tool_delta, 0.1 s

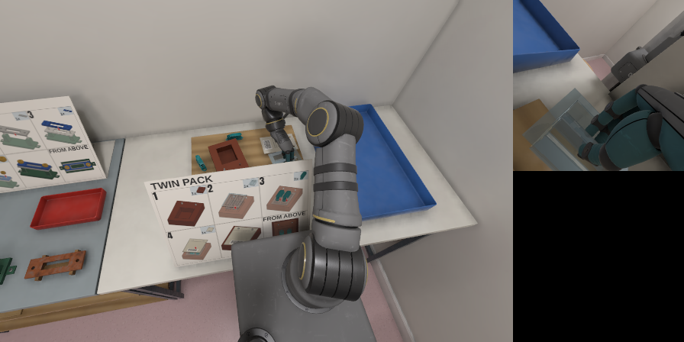R 105 634 455, 11 99 -11, 36 -14 -92, 7, tips 13 29 105, 18 49 105, 3 48 105. Base. Head -10 57. Camera 732, 0 84 54, 100 0 0

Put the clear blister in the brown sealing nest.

R461472485505508463493t501509497i500495498m500496498 B500500500 E500499
